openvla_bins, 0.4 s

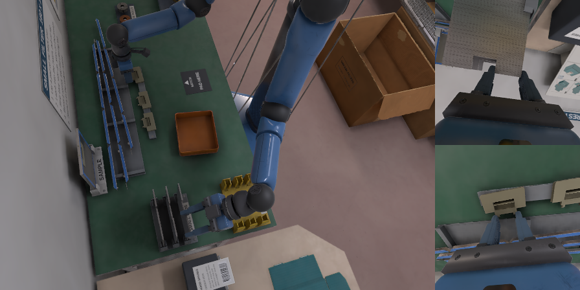R -366 -282 1250, -11 41 90, 34 87 -36, 35. L -84 224 877, -89 37 27, 26 89 -37, 52. Base. Camera 1082, 12 -41 -90

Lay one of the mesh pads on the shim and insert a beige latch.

131 121 117 128 128 128 76 130 120 111 128 128 128 127 128 128 128
